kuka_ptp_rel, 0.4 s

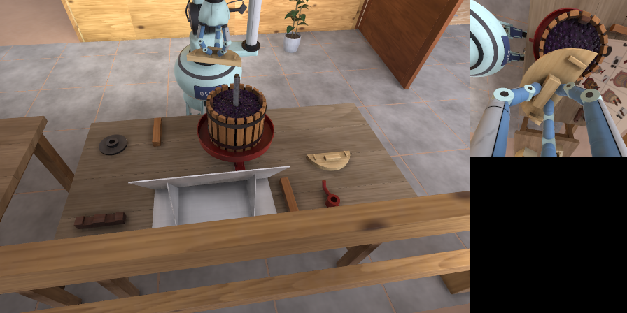R joints -7 -20 124 -2 67 23, 264 26 390, 0 -2 -100, 97 -26 0, 24, tips 0 -22 146, 16 10 145, -17 9 145. Torso joints 226. Base. Camera 1071 -3 809, -64 8 -76, 11 99 2

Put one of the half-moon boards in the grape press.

PTP_REL {A1 -10.97, A2 4.75, A3 7.01, A4 -2.04, A5 -11.43, A6 -1.91}
GRIP(8.9)
